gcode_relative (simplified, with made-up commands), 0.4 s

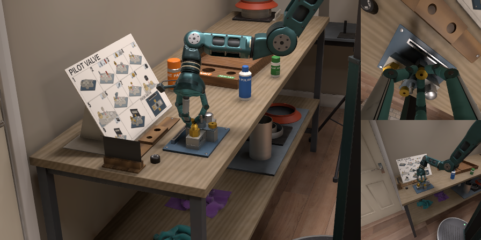R 493 -166 918, 1 0 -100, -64 -77 0, 19, tips 0 -16 152, 16 9 151, -16 9 151. Base. Camera 1144 1322 1636, -35 -85 -40, -92 40 -3

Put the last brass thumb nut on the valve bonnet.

G91 G1 X-0.5 Y-1.2 Z2.8 A0.0 B0.2 C-0.1 S5.3
M100 (thumb) 0.0 -12.7 6.2
M100 (index) 16.8 9.4 10.0
M100 (middle) -14.7 5.8 7.6
